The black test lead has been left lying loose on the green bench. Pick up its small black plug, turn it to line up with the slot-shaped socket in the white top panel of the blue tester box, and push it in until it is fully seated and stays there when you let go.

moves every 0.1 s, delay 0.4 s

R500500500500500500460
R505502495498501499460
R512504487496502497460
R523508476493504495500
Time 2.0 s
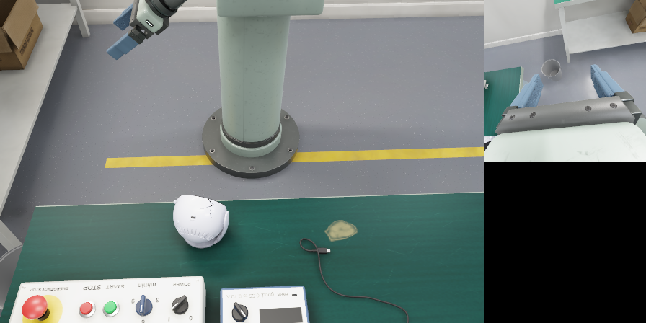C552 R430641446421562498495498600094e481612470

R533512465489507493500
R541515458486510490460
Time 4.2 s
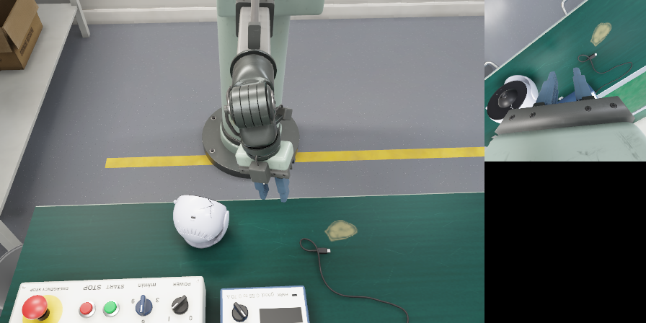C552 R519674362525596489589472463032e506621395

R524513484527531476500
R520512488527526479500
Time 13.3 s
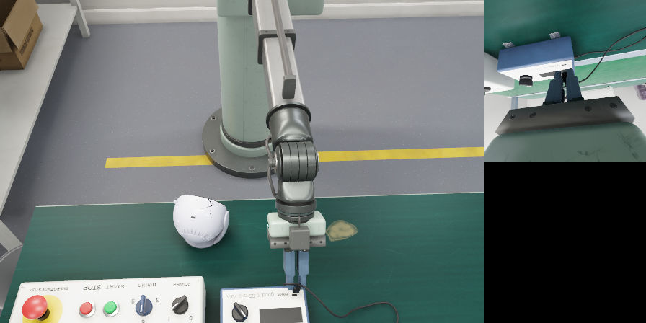C552 R525683320503577437600500505011e522639382

R500502500498500500500
R500504500496500500500
R500504501496500500500
R500505501
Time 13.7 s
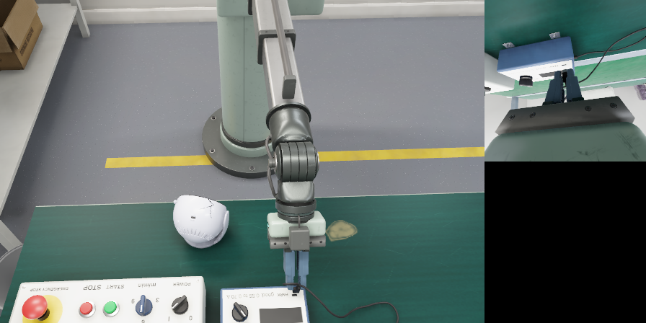C552 R525683320503577437600500504011e522639382

R500506500499501500500
R500507500
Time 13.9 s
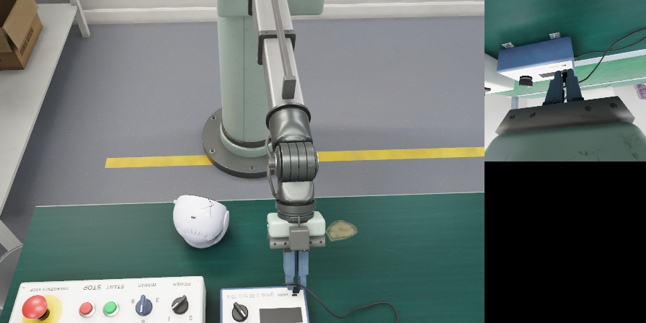C552 R525683320503576435600500504011e522639382

R500508500500500500500
R500508500501500500500
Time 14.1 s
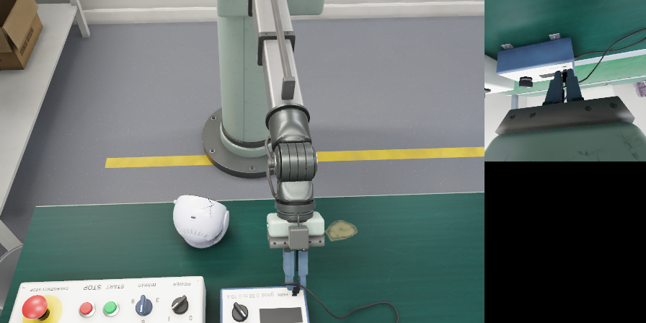C552 R525684321503574433600500504011e522642384

R500508500502500500500
R500510500
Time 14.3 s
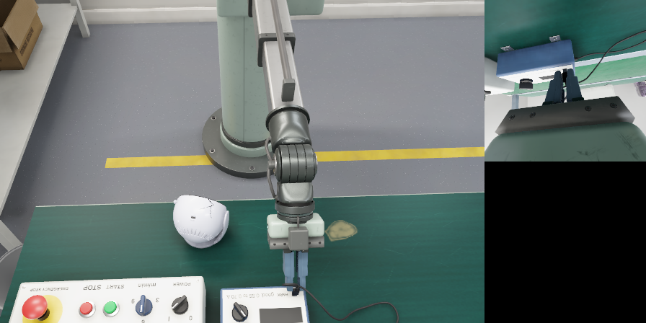C552 R525685321502574433600500504011e522642384

hold
hold
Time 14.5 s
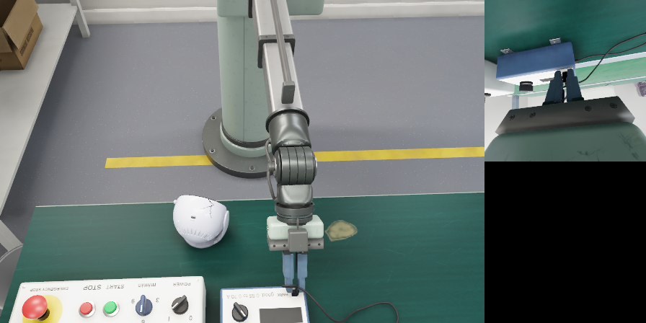C552 R525687321502574433600500504011e522644384

hold
R500505500
